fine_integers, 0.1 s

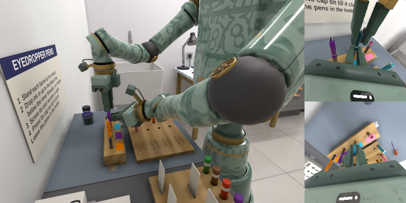R 469 -57 124, 0 -1 -100, -37 -93 1, 17. L 464 -52 84, 76 -55 -34, -58 -81 1, 11. Base. Camera 451 496 367, -23 -89 -39, -97 25 0
46855,-5677,12357,30776,-5983,63,1710,46422,-5189,8403,22048,-7020,15435,1079,0,0,0

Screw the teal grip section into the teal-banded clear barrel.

46904,-5680,12411,31298,2051,-55,2410,46425,-5177,8359,22066,-7042,15436,0,0,0,0
